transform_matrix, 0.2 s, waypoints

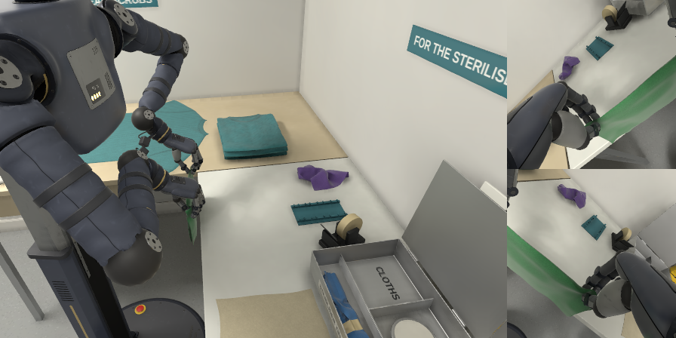R 265 55 984, 8 3 -100, 93 36 9, 0, tips 16 39 124, 21 52 126, 4 52 125, -13 47 122, -27 50 110. L 218 249 984, 9 1 -100, -99 -9 -9, 1, tips 15 -41 122, 21 -55 124, 4 -57 124, -13 -53 122, -28 -55 109. Base. Camera 496 -663 1611, -6 83 -56, 100 6 -1
right matrix: -0.364 0.928 0.085 0.265 0.932 0.363 0.028 0.055 -0.005 0.089 -0.996 0.984; gripper: 0.000; thumb: 0.016 0.039 0.124; index: 0.021 0.052 0.126; middle: 0.004 0.052 0.125; ring: -0.013 0.047 0.122; little: -0.027 0.050 0.110
left matrix: 0.092 -0.992 0.089 0.218 -0.996 -0.091 0.010 0.249 -0.001 -0.090 -0.996 0.984; gripper: 0.001; thumb: 0.015 -0.041 0.122; index: 0.021 -0.055 0.124; middle: 0.004 -0.057 0.124; ring: -0.013 -0.053 0.122; little: -0.028 -0.055 0.109
base: 0.000 0.000 0.000

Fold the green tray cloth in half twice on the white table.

right matrix: -0.364 0.931 0.035 0.254 0.932 0.364 0.009 0.049 -0.005 0.036 -0.999 0.972; thumb: 0.016 0.045 0.122; index: 0.021 0.048 0.124; middle: 0.004 0.051 0.124
left matrix: 0.092 -0.995 0.033 0.207 -0.996 -0.092 0.003 0.243 0.000 -0.033 -0.999 0.971; gripper: 0.000; thumb: 0.015 -0.042 0.122; index: 0.020 -0.054 0.124
